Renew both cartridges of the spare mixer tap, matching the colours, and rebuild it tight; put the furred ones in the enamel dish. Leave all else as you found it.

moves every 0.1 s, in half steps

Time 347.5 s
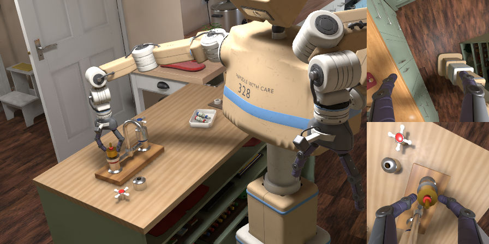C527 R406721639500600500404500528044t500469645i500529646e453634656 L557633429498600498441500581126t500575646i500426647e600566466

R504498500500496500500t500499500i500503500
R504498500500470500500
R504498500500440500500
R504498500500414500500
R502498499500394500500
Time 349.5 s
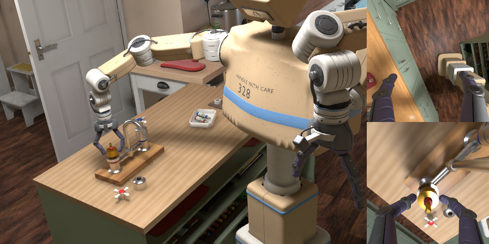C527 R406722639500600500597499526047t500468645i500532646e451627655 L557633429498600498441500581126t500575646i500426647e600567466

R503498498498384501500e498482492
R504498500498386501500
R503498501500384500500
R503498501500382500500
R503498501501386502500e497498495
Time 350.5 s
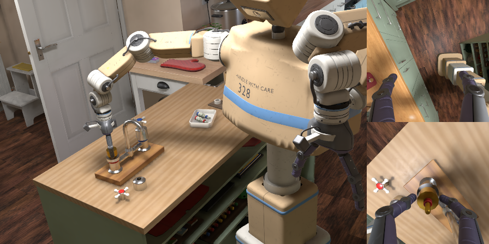C527 R406723639500600500478500598047t500468645i500532646e450623653 L557633429498600498441500581126t500575646i500426647e600566466

hold
hold
hold
R504496500
R503494498
R503494498
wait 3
Rt500504500i500495500
hold
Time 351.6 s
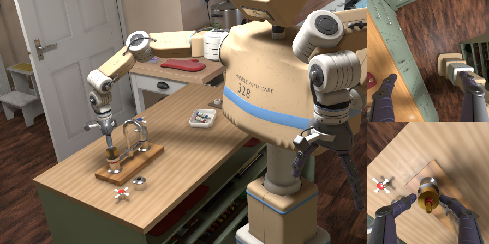C527 R406723638500600500478500598045t500469645i500531646e450623653 L557633429498600498441500581126t500575646i500426647e600566466

hold
Rt500504501i500501500
Ri500501500
Rt500499500i500499500
Rt500513495i500477493
Rt500528487i500457480
Rt500538480i500447467
Rt500537481
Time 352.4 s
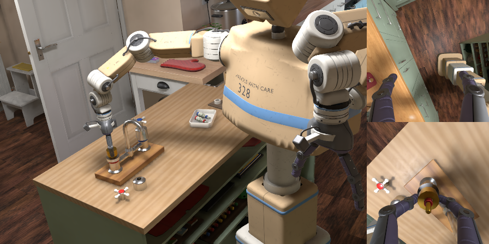C527 R406723638500600500478500598034t500475645i500526646e450623653 L557633429498600498441500581126t500575646i500426647e600566466

R504496500500516500500t500537480i500448467
R503496501500544500500
R503496501500574500500
R504496500500598500500
R504496500500612500500
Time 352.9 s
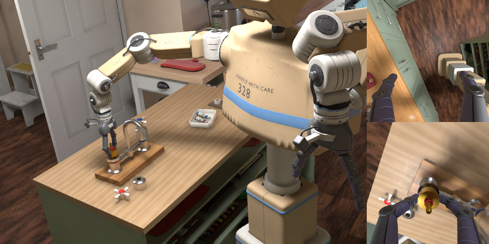C527 R406723638500600500527500596034t500476645i500526646e451625654 L557633429498600498441500581126t500575646i500426647e600566466

R504496500500616500500
R504496500500616500500
R504496500500614500500
R506496499501616502500
R506496499500616500500
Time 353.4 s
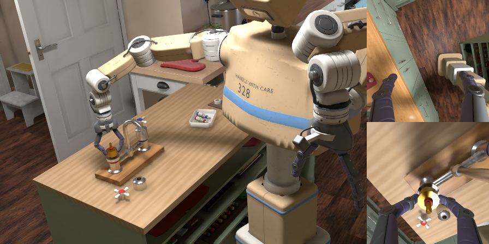C527 R406723639500600500597500524034t500476645i500526646e451628655 L557633429498600498441500581126t500575646i500426647e600566466

R505496497500618500500
R505496497500616500500
R505496497500616500500
R505496497500614500500
R505496497500616500500
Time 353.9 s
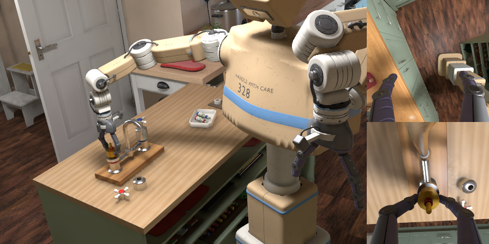C527 R406723639500600500567500426034t500476645i500526646e452631655 L557633429498600498441500581126t500575646i500426647e600567466

R504496495500614500500e501504493
R504496495500616500500
R504496495501614502500
R504496495501616502500
R502496496498614501500
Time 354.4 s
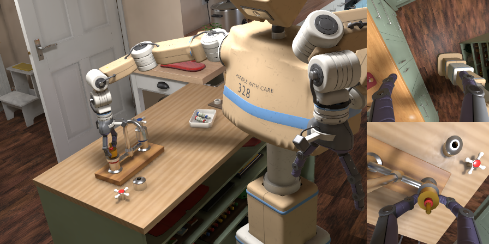C527 R406723639500600501468501405034t500476645i500526646e452633656 L557633429498600498441500581126t500575646i500426647e600566466

R502496496498616501500
R502496496500618500500
R502496496500614500500
R501496497500616500500
R501496497500608500500
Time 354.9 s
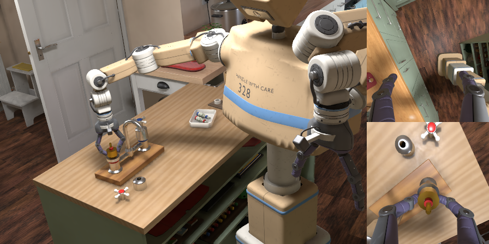C527 R406723639500600500402500482034t500476645i500526646e453636655 L557633429498600498441500581126t500575646i500426647e600566466

R501496497501588502500
R501496497501562502500
R502496499500528500500
R502496499498508501500
hold
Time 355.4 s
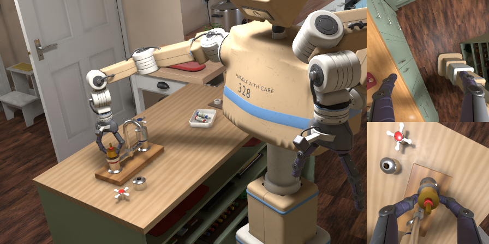C527 R406723639500600500404500529034t500476645i500526646e453638655 L557633429498600498441500581126t500575646i500426647e600566466

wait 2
Rt500520493i500469488
Rt500501500i500499500
Rt500498500i500502500
R502496499t500497500i500504500
Rt500498500
hold
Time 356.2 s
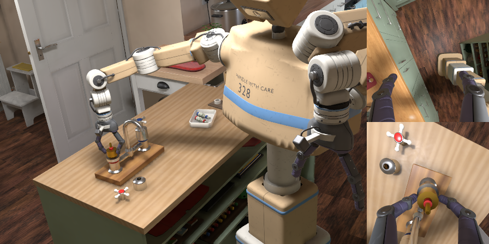C527 R406723638500600500404500528042t500471645i500530646e453637655 L557633429498600498441500581126t500575646i500426647e600566466

hold
hold
R504496500500484500500
R504496500500456500500
R504496500500426500500
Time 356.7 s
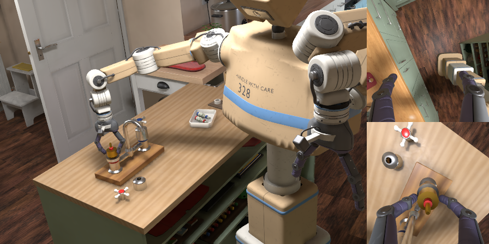C527 R406723638500600500400500508043t500471645i500531646e453637655 L558633429498600498441500581126t500575646i500426647e600566466

R503496501500400500500t500499500e494486494
R503496501500388500500
R503496501500386500500t500499500
R504498500500384500500
R504496500500384500500
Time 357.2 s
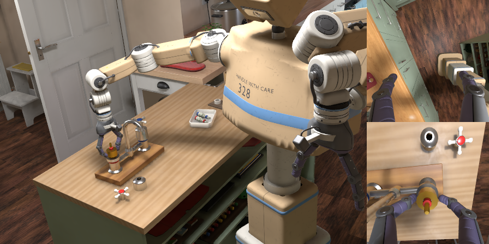C527 R406723638500600500442500418044t500470645i500531646e452634655 L557633429498600498441500581126t500575646i500426647e600567466

R504496500500384500500t500499500i500501500
R503496501500384500500
R503498501500384500500
R503496498498384501500t500499500
R504496500500382500500t500499501
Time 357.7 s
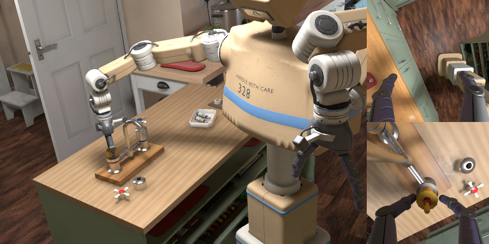C527 R406723638501600500543499410046t500469645i500531646e452632655 L557633429498600498441500581126t500575646i500426647e600567466

R503496501501382502500
R504496500500384500500e496484493
R504496500500386500500
R503496501500386500500
R503496501500384500500
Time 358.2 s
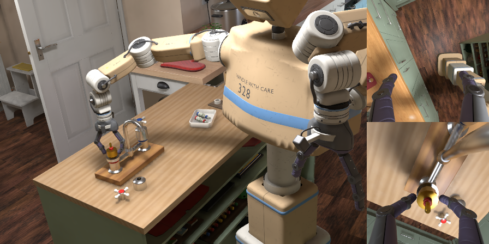C527 R406723638500600500600500494047t500468646i500531646e451629655 L557633429498600498441500581126t500575646i500426647e600567466

R502496499498384501500
R504496500498384501500
R504498500500382500500
R504496500500386500500
R502496499501384502500
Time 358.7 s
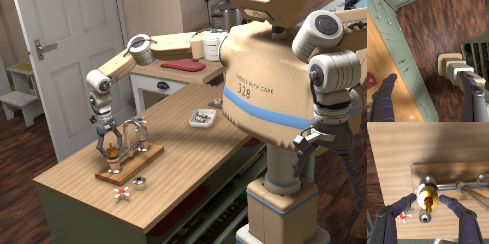C527 R406723638500600500555500584047t500468646i500531646e451626654 L557633429498600498441500581126t500575646i500426647e600567466

R503496501500382500500
R503496501500392500500
R503496501500408500500
R503496498498436501500e498486492
hold
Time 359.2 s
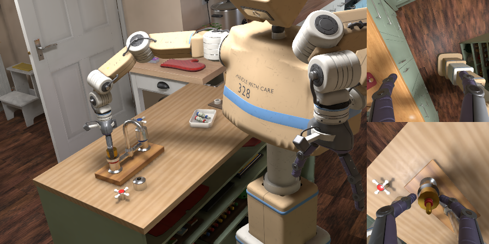C527 R406723638500600500479500598047t500468646i500531646e450623654 L557633429498600498441500581126t500575646i500426647e600567466

R504498500500494500500
R503498501
hold
hold
Rt500505500i500496501
hold
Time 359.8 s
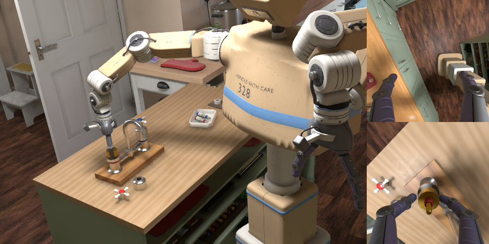C527 R406723638500600500478500598045t500469646i500531646e450623653 L557633429498600499441500581126t500575646i500426647e600566466

Rt500506500i500496500
Rt500506500i500499500
Rt500501500i500499500
Rt500515495i500477493
Rt500529487i500456479
Rt500538479i500445465
R503496501500516500500i500447466
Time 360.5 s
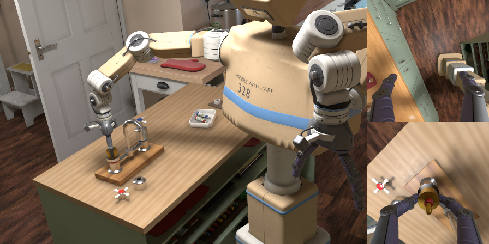C527 R406723638500600500478500598034t500476646i500527646e450623653 L557633429498600498441500581126t500575646i500426647e600566466

R503496501500544500500t500538479i500446466
R503494501500574500500i500446465
R503494501500598500500
R504496500500612500500
R505494502501618502500
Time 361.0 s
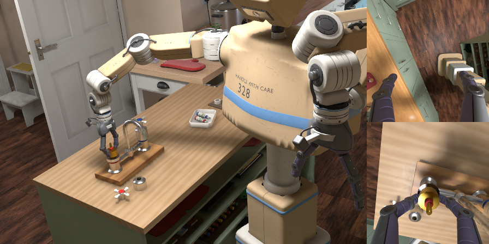C527 R406723638500600500546500589034t500476645i500527646e451626654 L557633429498600498441500581126t500575646i500426647e600566466

R505494502500618500500
R506496499500618500500
R506496499500616500500
R506494499500616500500
R506494499500614500500
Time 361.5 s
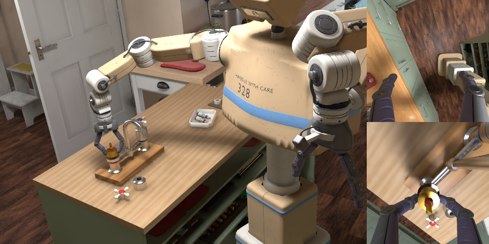C527 R405723639500600500600500501034t500476645i500527646e451629655 L557633429498600498441500581126t500575646i500426647e600566466

R507496496500614500500
R507496496500618500500
R505494497500618500500
R504494495500614500500
R504496495500614500500
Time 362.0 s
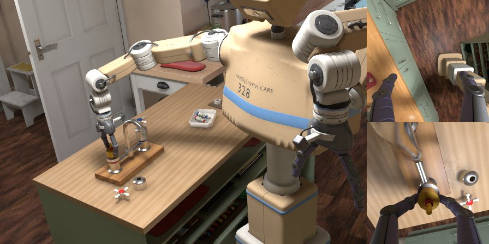C527 R406723639501600500550500413034t500476645i500527646e452632655 L557633429498600498441500581126t500575646i500426647e600566466

R504496495498616501500e498502497
R504494495499614503500
R503494494500616500500
R502496495500614500500
R502494495500616500500
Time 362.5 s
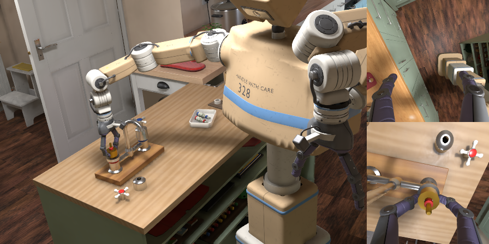C527 R406723639501600500449500414034t500476645i500527646e452634655 L557633429498600498441500581126t500575646i500426647e600567466

R502494495501616502500
R500496496500616500500
R501494497498616501500
R501494497499608503500
R501496497501590502500
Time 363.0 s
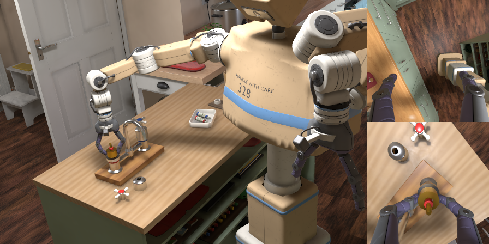C527 R406723639500600500400500500034t500476645i500526646e453637655 L557633429498600498441500581126t500575646i500426647e600567466

R501494497500562500500
R502494499500530500500
hold
hold
Rt500530486i500456477
Rt500511497i500483496
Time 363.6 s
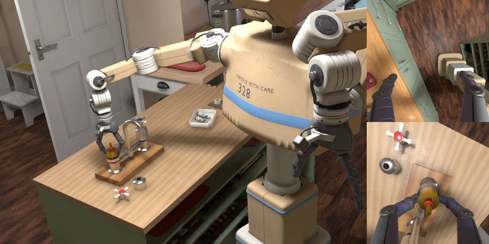C527 R406723639500600500404500529035t500475646i500527646e453637655 L558633429498600498441500581126t500575646i500426647e600566466

Rt500499500i500501500
R502496499t500497500i500503500
R502496499t500496500i500505500
Rt500495500i500505500
Rt500495500i500503500
Rt500497500i500501500
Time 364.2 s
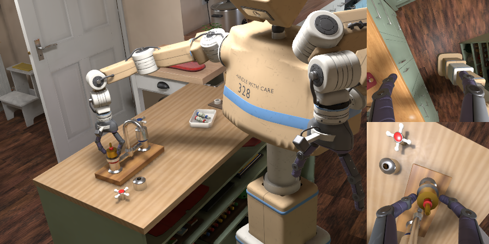C527 R406723638500600500404500528047t500468646i500532647e453637655 L557633429498600498441500581126t500575646i500426647e600567466

R504496500500496500500t500499500
R504496500500470500500
R504498500500440500500
R504498500500412500500
R503496501500394500500
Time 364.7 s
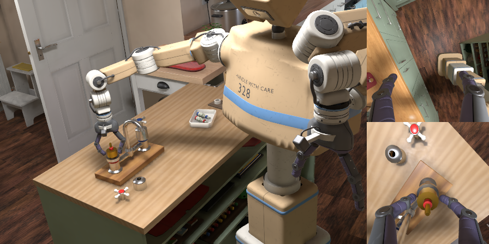C527 R406723638500600500401500489049t500467646i500532647e453637655 L557633429498600498441500581126t500575646i500426647e600566466

R503496501498386501500
R503496501498382501500
R504496500500382500500
R504496500500384500500e497484495
R504496500500386500500
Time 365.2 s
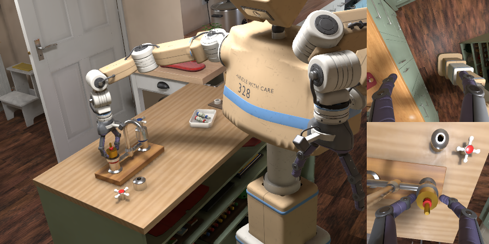C527 R406723638500600500460500408049t500467646i500532647e452634655 L557633429498600498441500581126t500575646i500426647e600566466

R503496501500384500500
R503496501500384500500
R504496500500384500500
R504496500501386502500
R504496500500386500500
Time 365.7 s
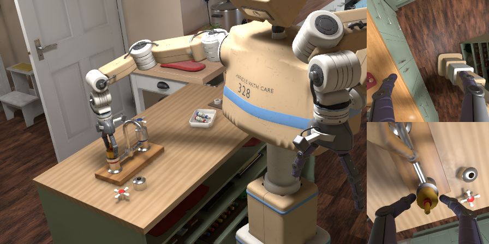C527 R406723638500600500561500421049t500467646i500532647e452631655 L557633429498600498441500581126t500575646i500426647e600566466

R502496499500384500500
R503498501500384500500
R504498500500384500500
R503496501498384501500
R504496500498384501500e495484496
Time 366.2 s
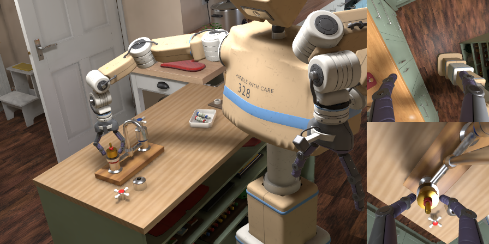C527 R406723638500600500599500515049t500467646i500532647e451629655 L557633429498600498441500581126t500575646i500426647e600566466

R503496501500384500500
R502496499501384502500
R502496499501386502500
R504496500500384500500
R504496500500388500500
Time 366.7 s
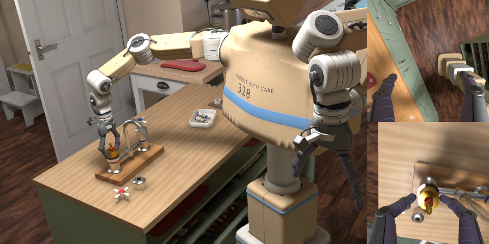C527 R406723638500600500535500593049t500467646i500532647e451625654 L557633429498600498441500581126t500575646i500426647e600567466

R503496501500400500500
R503496501500424500500
R503496501500456500500
R504496500500484500500
hold
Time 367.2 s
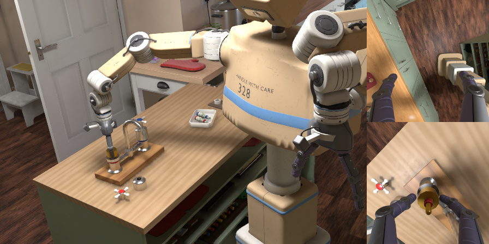C527 R406723638500600500478500598049t500467646i500532647e450624653 L557633429498600498441500581126t500575646i500426647e600567466

hold
Rt500505500i500495500
hold
Rt500505500i500495500
Rt500505500i500499500
Rt500505500
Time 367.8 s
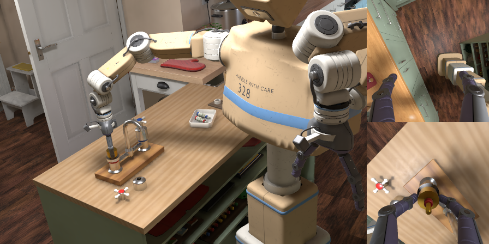C527 R406723638500600500478500598039t500474646i500529647e450624654 L558633429498600498441500581126t500575646i500426647e600567466

Rt500506498i500489497
Rt500521492i500466487
Rt500534483i500450471
R502496499498504501500t500537480i500447466
R502496499498530501500t500538480i500447466
R502496499500560500500
R503496501500588500500
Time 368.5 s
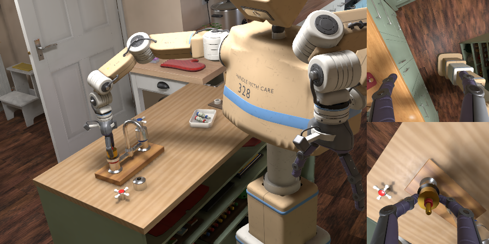C527 R406723638500600500500500600034t500476645i500526646e450625654 L558633429498600498441500581126t500575646i500426647e600567466

R503496501500606500500
R503496501500614500500
R504496500500618500500
R504496500500618500500
R504496500500618500500
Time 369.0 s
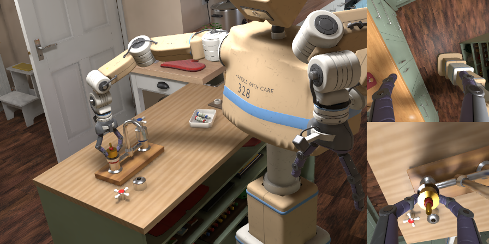C527 R406724638500600500585500553034t500476645i500526646e451628655 L557633429498600498441500581126t500575646i500426647e600567466

R504496500500618500500e500506496
R506496499500618500500
R506496499500618500500
R505496497500616500500
R505496497500616500500
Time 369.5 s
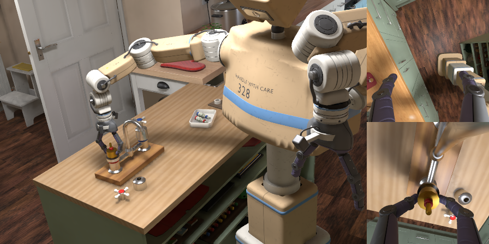C527 R406724639500600500587500451034t500475645i500526646e452630655 L557633429498600498441500581126t500575646i500426647e600567466

R505496497500616500500
R505496497500618500500
R505496497500616500500
R504496495500618500500
R504496495500616500500
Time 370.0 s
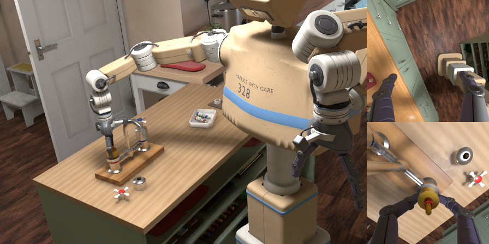C527 R406724639500600500499500400034t500475645i500526646e452633655 L557633429498600498441500581126t500575646i500426647e600567466

R504496495500616500500
R502496496500614500500
R502496496500614500500
R502496496501614502500e499502494
R502496496499614503500
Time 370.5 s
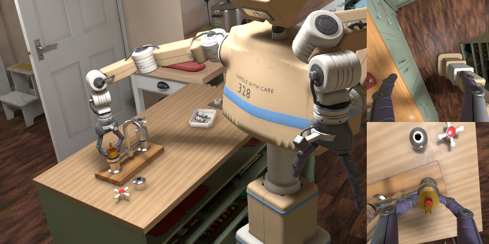C527 R406724639500600501413501451034t500475645i500526646e452636655 L558633429498600498441500581126t500575646i500426647e600567466

R502496496498616501500
R501496497500598500500
R501496497500578500500
R501496497500544500500
R501496497498516501500
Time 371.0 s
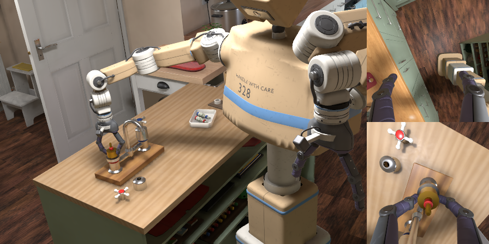C527 R406724639501600500404501527034t500475645i500526646e453637654 L558633429498600499441500581126t500575646i500426647e600567466

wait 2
Rt500530486i500457478
Rt500511497i500484496
Rt500499500i500501500
Rt500497500i500503500
Rt500496500i500504500
R503496498i500503500
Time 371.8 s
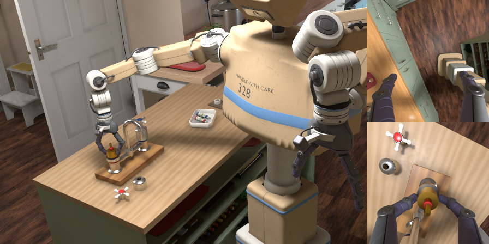C527 R406724638500600500404500529041t500471646i500529646e453637655 L557633429498600498441500581126t500575646i500426647e600566466

hold
Rt500499500
R505496502500496500500t500498500i500501500
R503496501500472500500
R503496501501444502500
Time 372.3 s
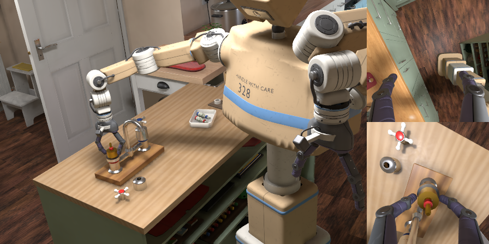C527 R406724638500600500402500521046t500468646i500531646e453637655 L558633429498600498441500581126t500575646i500426647e600566466

R503496498501416502500
R504498500500400500500
R504498500500392500500i500501500
R504496500500390500500
R503496501500390500500
